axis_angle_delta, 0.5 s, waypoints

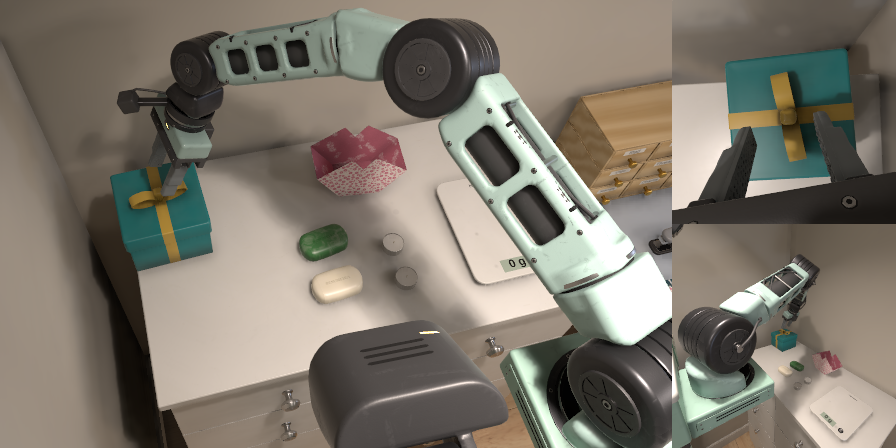R 755 323 163, -7 41 -91, 99 17 0, 50. Camera 99 298 1016, 50 -21 -84, -28 -96 7

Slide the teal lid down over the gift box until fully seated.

position: -2.5 -4.1 6.4; rotation: -0.27 0.95 0.18 0.2
